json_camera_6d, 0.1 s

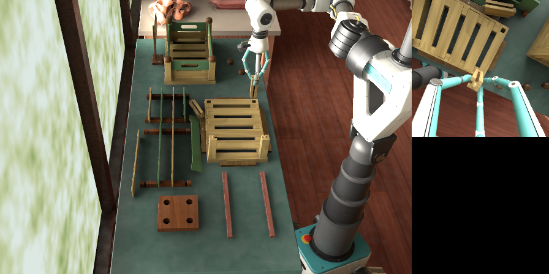R 199 -240 1912, -2 71 71, 4 -71 71, 22, tips 0 -30 201, 10 4 199, -9 4 199. Base. Camera 1328, 2 -71 -71
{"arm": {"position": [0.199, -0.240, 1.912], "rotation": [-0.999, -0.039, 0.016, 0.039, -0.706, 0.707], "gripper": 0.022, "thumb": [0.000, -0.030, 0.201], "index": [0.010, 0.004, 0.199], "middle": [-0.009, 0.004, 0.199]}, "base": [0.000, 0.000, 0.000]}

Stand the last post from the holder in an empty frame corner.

{"arm": {"position": [0.208, -0.238, 1.945], "rotation": [-1.000, 0.003, -0.029, -0.022, -0.713, 0.701], "gripper": 0.007, "thumb": [0.000, -0.023, 0.200], "index": [0.010, 0.000, 0.198], "middle": [-0.009, -0.001, 0.198]}, "base": [0.000, 0.000, 0.000]}
